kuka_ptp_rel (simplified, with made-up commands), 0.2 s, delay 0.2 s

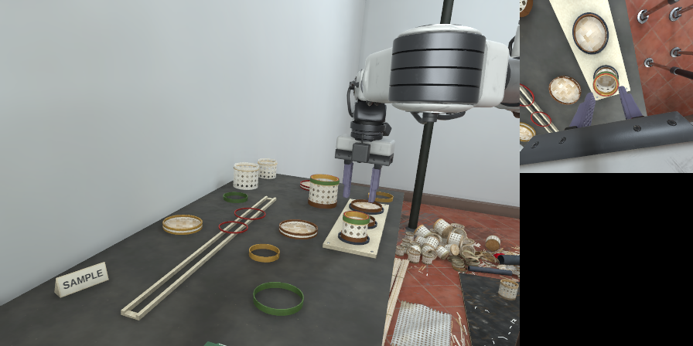R joints -64 92 94 143 92 85 16, 530 -37 113, 0 0 -100, -100 9 0, 43. Torso joints 613. Base. Camera 438 802 357, 35 -90 -25, -93 -37 5

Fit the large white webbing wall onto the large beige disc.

PTP_REL {A1 -0.07, A2 -0.01, A3 -0.01, A4 0.01, A5 0.00, A6 -0.01, A7 0.06}
SET_base({forward 0.0, left -14.0, turn_left 0.00})
